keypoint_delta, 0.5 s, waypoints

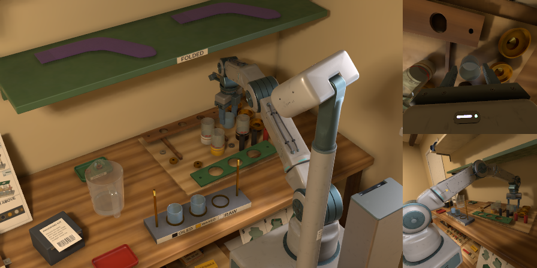R 89 1280 1810, 0 100 0, 66 0 75, 60. Base. Camera 1328, -1 60 80, 100 1 0

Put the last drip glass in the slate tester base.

R500506500510500512489500488 B500500500
